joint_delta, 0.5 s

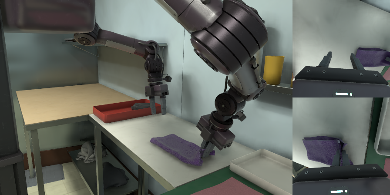R joints 24 45 -47 75 -59 -12 -79, 450 -230 29, 7 39 -92, -14 -91 -40, 7. L joints 55 16 -69 51 -71 -19 -72, 537 74 81, -5 -21 -98, -8 -97 22, 61. Torso joints 871. Base. Camera -168 -621 388, 65 72 -24, 74 -67 0

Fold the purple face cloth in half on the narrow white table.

R542466495624430370642498 L500499500498501500499500 B500500500
